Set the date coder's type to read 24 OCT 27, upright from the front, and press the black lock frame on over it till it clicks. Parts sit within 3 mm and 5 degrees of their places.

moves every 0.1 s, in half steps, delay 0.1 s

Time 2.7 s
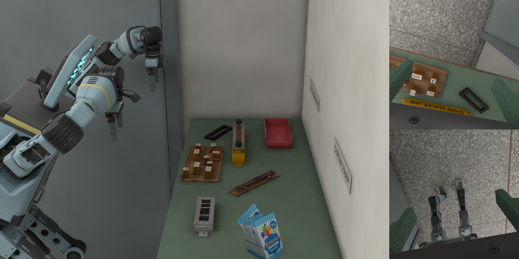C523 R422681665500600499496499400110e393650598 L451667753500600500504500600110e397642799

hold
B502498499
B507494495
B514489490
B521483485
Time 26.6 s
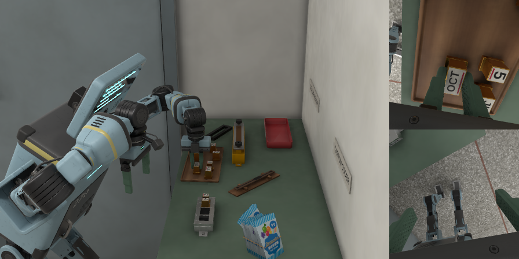C523 R450681574500600499468500405110e404652519 L493734694500600500599500489021e460683764

hold
hold
L500488500
L500466500
L501442491500510500500
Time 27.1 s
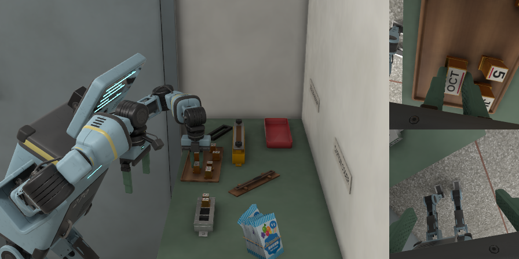C523 R450681574500600499468499405110e404652519 L493732694500600500599500489021e460683764

L501424477500524500500
L503434457500546500500
L504462436502570499500e540460449
L507488418502588499500e548464436
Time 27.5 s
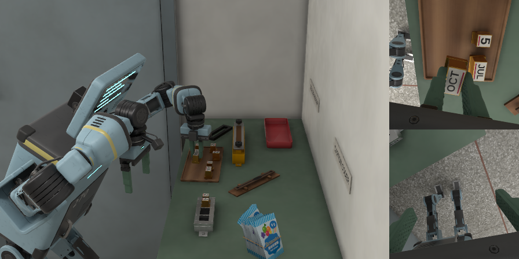C523 R450681574500600499468499405110e404652519 L493719688500600500593500464021e463677759

L508496411500596500500e551476431
L508500409501598502500e551484424
L508500409500598500500e546488424
L506500410498598501500e541490421
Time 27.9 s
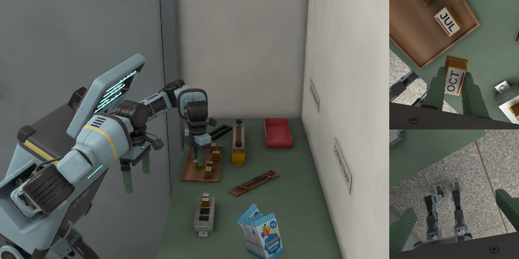C523 R450681574500600499468499405110e404652519 L495718669500600501547501412021e474671744

L506500410498598501500e537494420
L508500409500598500500e534498417
L508500409499598498500e530500412
L508500409500598500500
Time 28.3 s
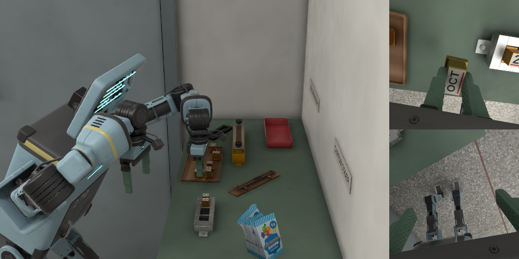C523 R450681574500600499468499405110e404652519 L497718649500600501475501403021e482670726

L506500410498600501500
L506500410498600501500
L509500411499598498500
L507500413499596498500e503502413
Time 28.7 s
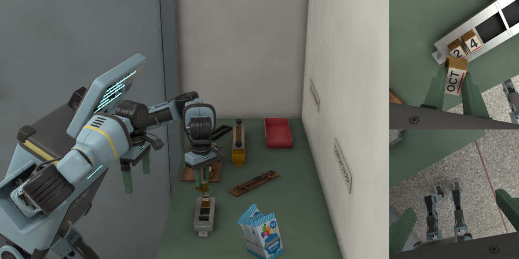C523 R450681574500600499468499405110e404652519 L498718629499600500416500445021e487672707

L507502418500590500500
L503510434500572500500
L503526457500548500500
L504532480498526501500
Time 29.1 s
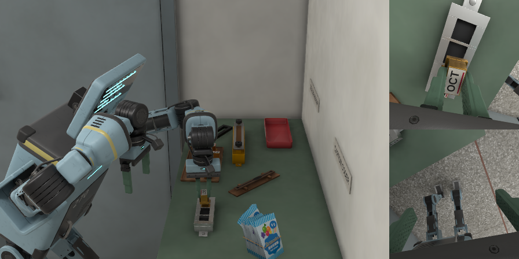C523 R450681573500600499468499405110e404652519 L499720613500600501400500501021e487673689

L502530493
L500520500
hold
hold
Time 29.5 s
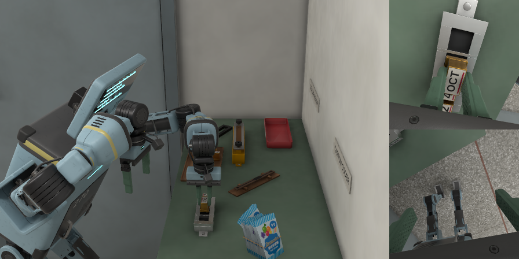C523 R450681574500600499468499405110e404652519 L500725612499600500400499508021e488677687

L500500500
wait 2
L501502497
L501506497
L499508498
L500510500
